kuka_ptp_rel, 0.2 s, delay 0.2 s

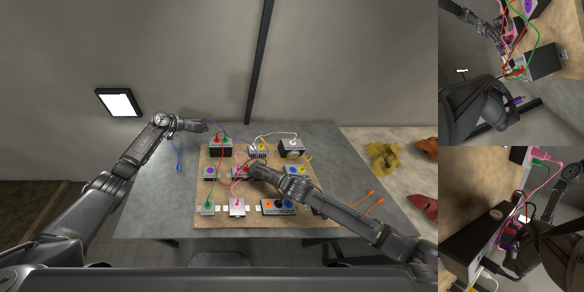R joints 8 56 -45 114 9 -5 -41, 484 -165 71, 93 5 -36, -6 100 -1, 1, tips 14 30 90, 15 49 91, 5 38 52, -9 36 47, -18 36 42. L joints 44 22 -35 66 -81 56 41, 658 72 146, 78 -44 -45, 49 87 -1, 1, tips 15 -29 90, 16 -48 91, 6 -38 53, -9 -35 47, -18 -35 43. Torso joints 821. Base. Head 0 50. Camera 131 -1 621, 64 0 -77, 0 -100 0

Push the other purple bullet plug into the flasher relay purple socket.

R: PTP_REL {A1 0.19, A2 0.34, A3 -0.08, A4 0.17, A5 0.15, A6 -0.05, A7 0.16}
R: GRIP(0.0)
R: SET_thumb({thumb_x 0.2, thumb_y 1.5, thumb_z -1.0})
R: SET_index({index_x -0.4, index_y 0.7, index_z -1.0})
L: PTP_REL {A1 0.06, A2 -0.06, A3 0.09, A4 -0.36, A5 0.16, A6 0.14, A7 -0.28}
L: GRIP(0.0)
